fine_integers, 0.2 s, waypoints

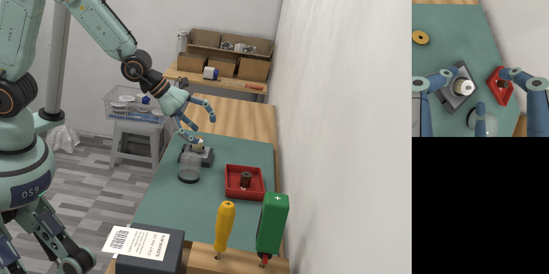R 469 244 120, 66 38 -65, 72 -57 40, 77, tips 0 -48 147, 37 21 146, -42 24 147. Base. Camera 980 -694 606, -42 80 -43, 85 51 12
46872,24374,12046,24447,14473,13133,7692,0,-4847,14655,3659,2128,14631,-4197,2449,14695,0,0,0

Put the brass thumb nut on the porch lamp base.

45946,25883,13325,24872,15776,11250,8903,0,-5288,14643,4412,2590,14632,-4610,2629,14669,-57,-16,1
